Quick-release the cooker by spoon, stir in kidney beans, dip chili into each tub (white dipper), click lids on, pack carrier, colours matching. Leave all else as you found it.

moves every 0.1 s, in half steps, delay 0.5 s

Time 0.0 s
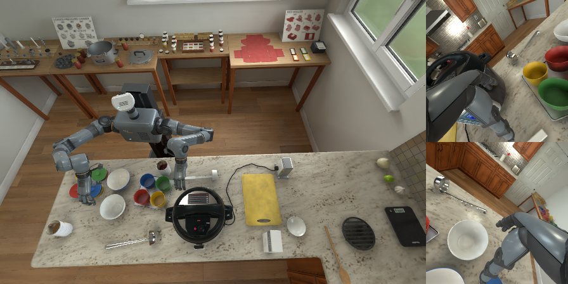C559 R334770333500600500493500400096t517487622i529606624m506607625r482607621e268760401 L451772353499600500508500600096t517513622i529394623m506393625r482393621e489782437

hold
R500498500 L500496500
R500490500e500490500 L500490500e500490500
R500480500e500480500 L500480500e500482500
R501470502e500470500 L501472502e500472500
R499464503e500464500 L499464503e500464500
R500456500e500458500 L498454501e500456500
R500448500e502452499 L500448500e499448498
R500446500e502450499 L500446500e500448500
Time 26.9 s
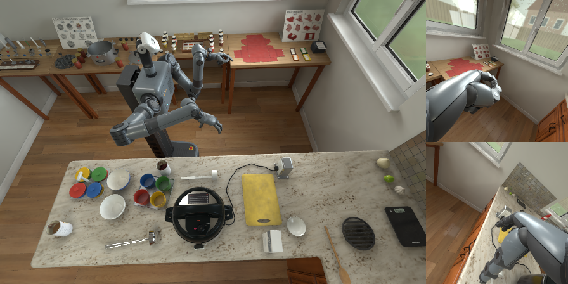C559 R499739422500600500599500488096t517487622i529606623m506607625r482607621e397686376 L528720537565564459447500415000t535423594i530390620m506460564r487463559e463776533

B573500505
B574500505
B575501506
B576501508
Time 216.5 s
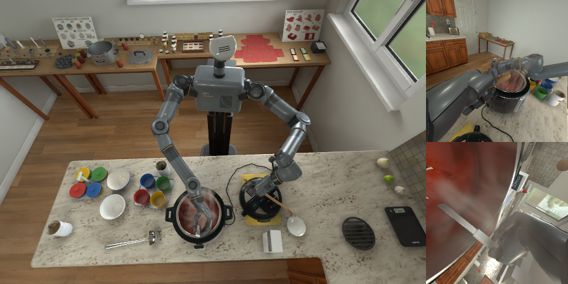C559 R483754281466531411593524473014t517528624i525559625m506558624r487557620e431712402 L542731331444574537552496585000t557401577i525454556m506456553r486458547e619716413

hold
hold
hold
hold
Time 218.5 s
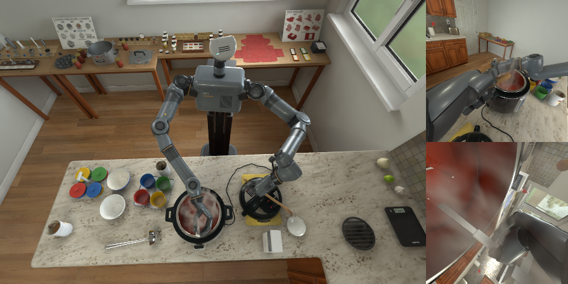C559 R483754281466531411593524473014t517528624i525559624m506558624r487557620e431712402 L542731331444574537552496585000t557401577i525454556m506456553r486458547e619716413

hold
hold
hold
hold
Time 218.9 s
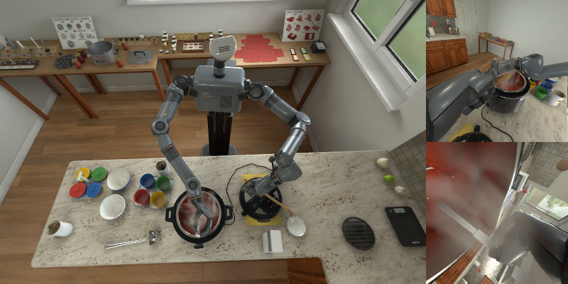C559 R483754281466531411593524473014t517528624i525559624m506558624r487557620e431712402 L542731331444574537552496585000t557401577i525454556m506456553r486458547e619716413

hold
hold
R500494511496500500500
R496488519491500499500
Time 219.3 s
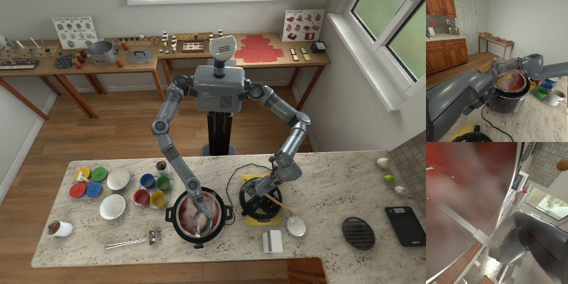C559 R483754281466531411593524473014t517528624i525559624m506558624r487557620e431712402 L542731331444574537552496585000t557401577i525454556m506456553r486458547e619716413

R493486522489500498500
R493484522489500498500
R493484522490500497500
R495484521490500497500
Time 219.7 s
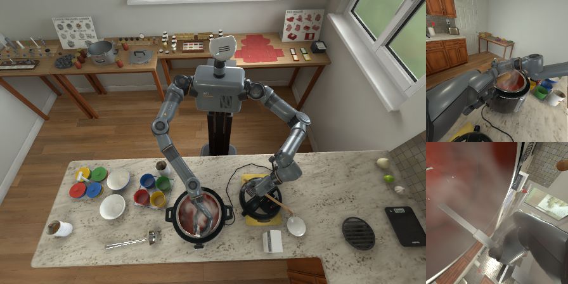C559 R483754281466530411593524473014t517528624i525559624m506558624r487557620e431712402 L542731331444574537552496585000t557401577i525454556m506456553r486458547e619716413

R497478516491500499500
R499472513494500500500
R497466508
R498462505
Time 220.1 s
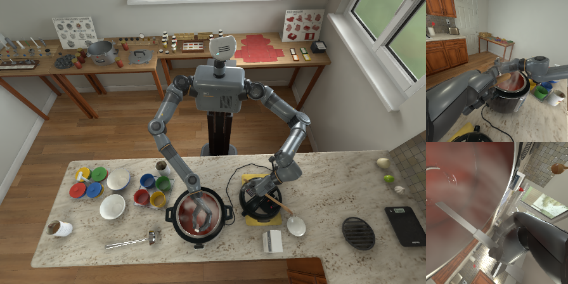C559 R482751285467524409594520471014t517528624i525559624m506558624r487557620e425717405 L542731331444574537552496585000t557401577i525454556m506456553r486458547e619716413

R501458504
R500460504
R500460504499500498500
R498458505
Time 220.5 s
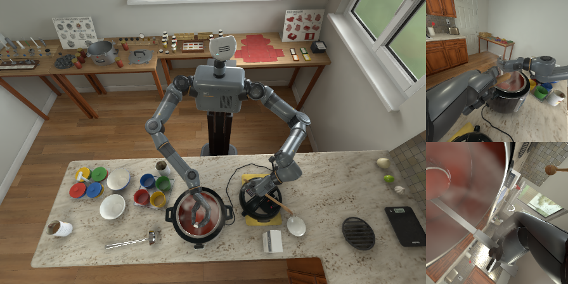C559 R481745289467519408594518470014t517528624i525559624m506558624r487557621e421719408 L542731331444574537552496585000t557401577i525454556m506456553r486458547e619716413

R498452511496500500500
R496448517491500499500e483480506
R496442523486500497500e477486513
R494440528483500496500e473496519
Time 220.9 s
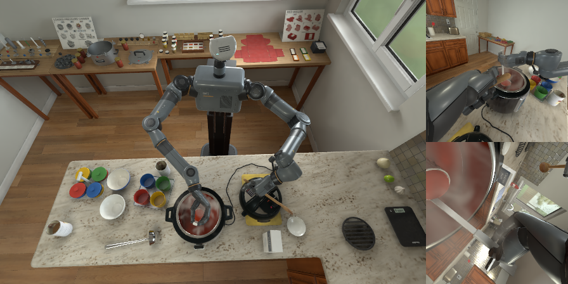C559 R481737289467519408594518470014t517528624i525559624m506558624r487557620e419713407 L542731331444574537552496585000t557401577i525454556m506456553r486458547e619716413

R492440529483502496500
R492440529483502496500
R493446526484500497500
R495456521487500499500
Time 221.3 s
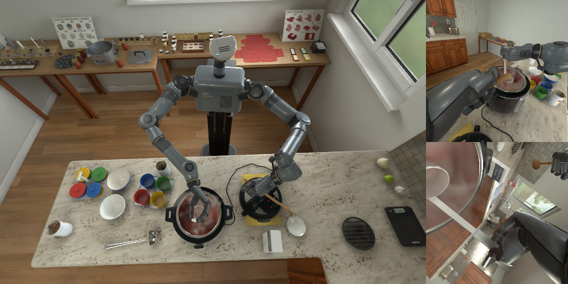C559 R480726292467515407594515469014t517528624i525559624m506558624r487557621e416708408 L542731331444574537552496585000t557401577i525454556m506456553r486458547e619716413

R497466514491500499500
R497478510493500498500
R498488505
R499496503
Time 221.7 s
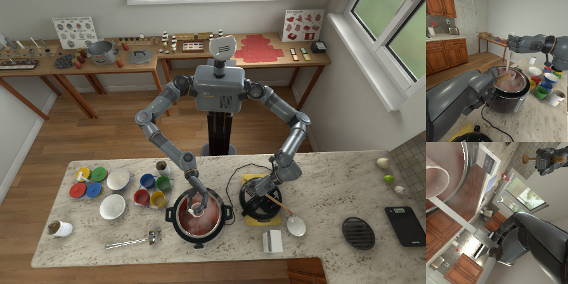C559 R479713298467504406594508467014t517528624i525559624m506558624r487557621e410707412 L542731331444574537552496585000t557401577i525454556m506456553r486458547e619716413

hold
hold
R506534481516500503500
R512568459531500508500
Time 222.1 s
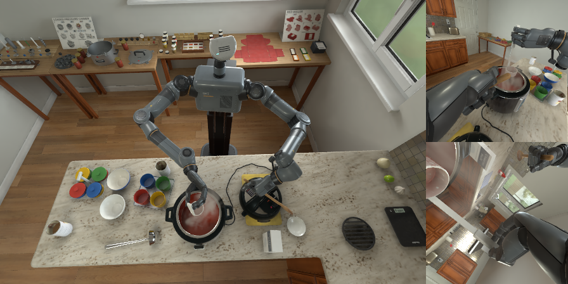C559 R478707301467498406594505467014t517528624i525559624m506558624r487557621e408707414 L542731331444574537552496585000t557401577i525454556m506456553r486458547e619716413

R515582449538500509500
R514582448540500509500
R513582450539498507500
R513580455537498507500
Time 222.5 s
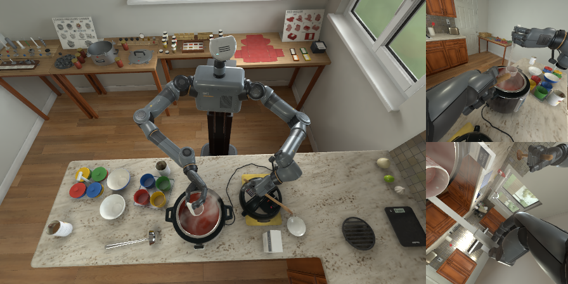C559 R478707301467499406594505467014t517528624i525559624m506558624r487557621e408708414 L542731331444574537552496585000t557401577i525454556m506456553r486458547e619716413

R507572467528500506500i498477488r500498499
R504562481519500504500e540490483
R501562497e518514491
R500554504
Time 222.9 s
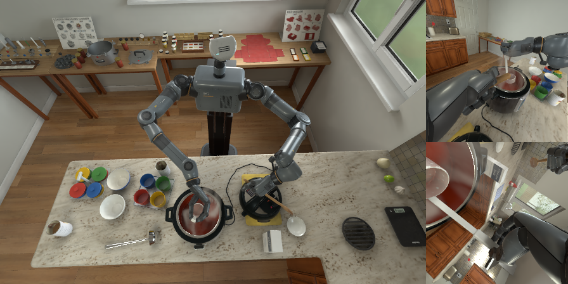C559 R481726290466523409593520471014t517528624i525559624m506558624r487557621e416701408 L542732331444574537552496585000t557401577i525454556m506456553r486458547e619716413

R498546507502500499500
R500534504
R499528503
R501524502
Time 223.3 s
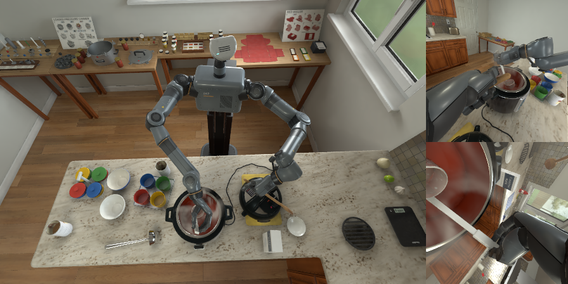C559 R482742283466538414593528475013t516528624i525558624m506558624r486557620e428696402 L542731331444574537552496585000t557401577i525454556m506456553r486458547e619716413

hold
R500504500
R498500501
hold
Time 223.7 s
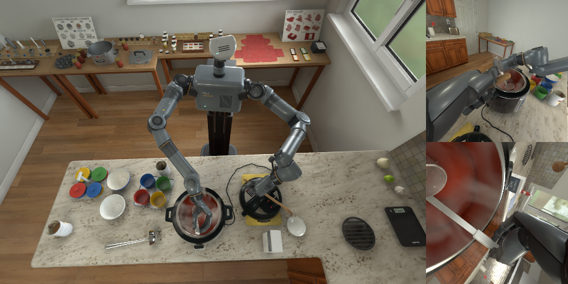C559 R482751284465539415593528475014t516528624i524558624m506558624r486558621e429702401 L542731331445574537552496585000t557401577i525454556m506456553r486458547e619716413

hold
hold
hold
hold
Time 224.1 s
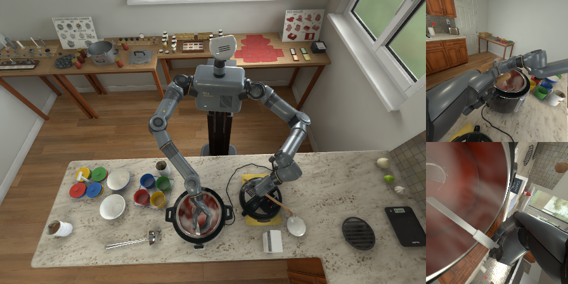C559 R482754284466539414593528476014t516528624i524558624m506558624r486557620e429705401 L542731331444574537552496585000t557401577i525454556m506456553r486458547e619716413

hold
Rt506536485i498478489r500498500
hold
hold
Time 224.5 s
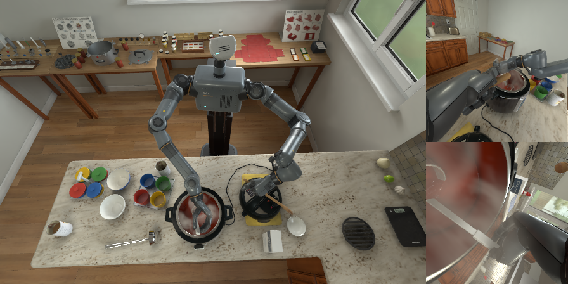C559 R482754284466539414593528476014t516528624i524558624m506558624r486557620e429705401 L542731331444574537552496585000t557401577i525454556m506456553r486458547e619716413

hold
hold
hold
hold
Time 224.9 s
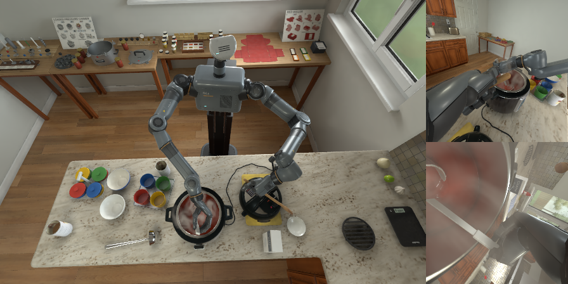C559 R482754284466539414593528475014t516528624i524558624m506558624r486557621e429705401 L542731331444574537552496585000t557401577i525454556m506456553r486458547e619716413

hold
hold
hold
hold
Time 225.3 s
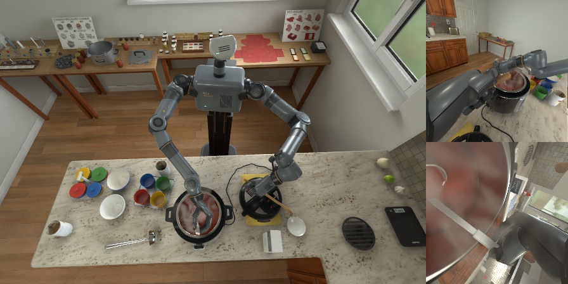C559 R482754284466539414593528475014t516528624i524558624m506558624r487557621e429705401 L542731331444574537552496585000t557401577i525454556m506456553r486458547e619716413

hold
hold
hold
hold
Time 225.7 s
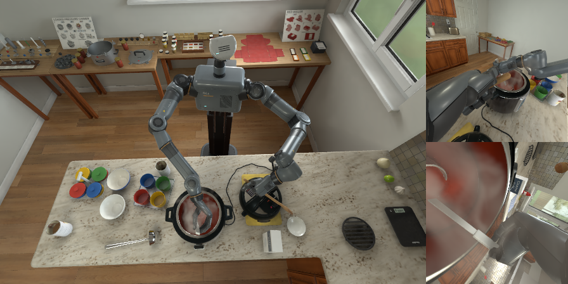C559 R482754284466539414593528475014t516528624i524558624m506558624r487557621e429705401 L542731331444574537552496585000t557401577i525454556m506456553r486458547e619716413

hold
hold
hold
hold
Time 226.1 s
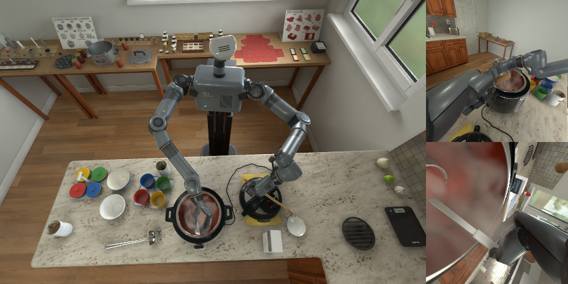C559 R482754284466539414593528475014t516528624i524558624m506558624r487557621e429705401 L542731331444574537552496585000t557401577i525454556m506456553r486458547e619716413

hold
hold
hold
hold
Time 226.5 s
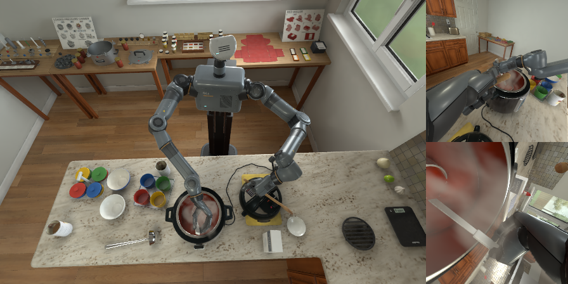C559 R482754284466539414593528475014t516528624i524558624m506558624r487557621e429705401 L542731331444574537552496585000t557401577i525454556m506456553r486458547e619716413

hold
R499496509496500500500
R496492519490500497500t506536485i498479490r500497499
R493492522488500496500
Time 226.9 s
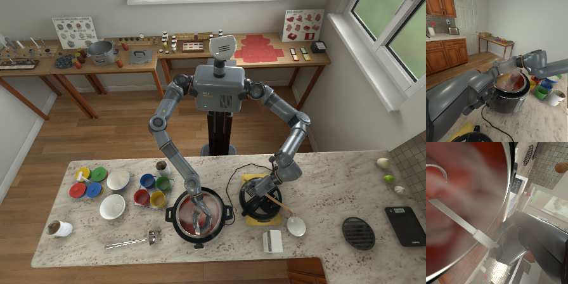C559 R482754284466539414593528475014t516528624i524558624m506558624r487557621e429705401 L542731331444574537552496585000t557401577i525454556m506456553r486458547e619716413

R493490522486500497500
R495490521487500499500
R495490521487500499500
R495490521486500497500
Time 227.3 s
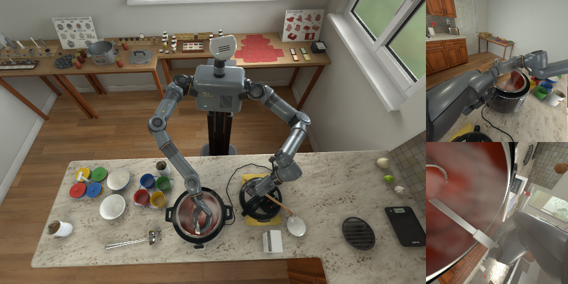C559 R482753285466537414593527475014t517528624i524558624m506558624r487557621e428706402 L542731331444574537552496585000t557401577i525454556m506456553r486458547e619716413

R494492519486500497500
R494492519489500498500
R494490519489500498500
R497488514490502497500
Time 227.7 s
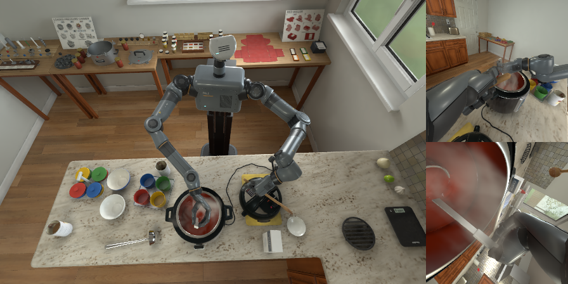C559 R481751290466529410593523472014t518528624i525558624m506558624r487556620e422713406 L542731331444574537552496585000t557401577i525454556m506456553r486458547e619716413

R497486510493500498500
R498484507496500500500
R498486507496500500500
R500486506496500500500
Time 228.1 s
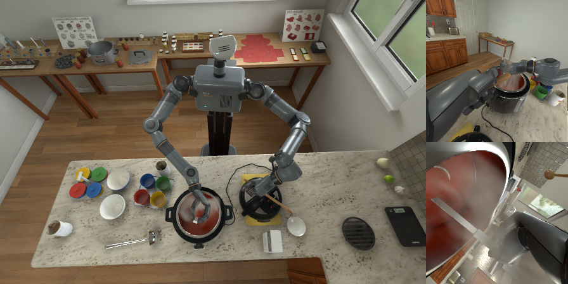C559 R480749294467521408594518471014t518528624i525558624m506558624r487556620e417720410 L542731331444574537552496585000t557401577i525454556m506456553r486458547e619716413

R498486507496500500500e493496503
R498484507496500500500t504536485r500499500e492492501
R498486507496500500500
hold
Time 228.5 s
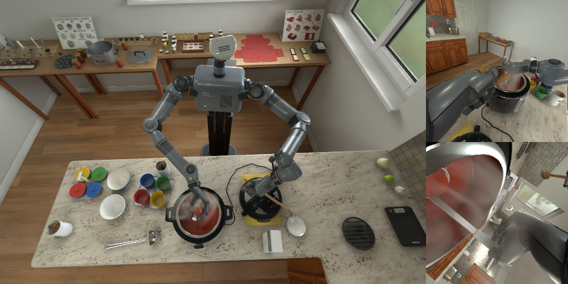C559 R480745296467516407594516469014t518528624i525558624m506558624r487556620e415722413 L542731331444574537552496585000t557401577i525454556m506456553r486458547e619716413

R499498503
hold
hold
hold
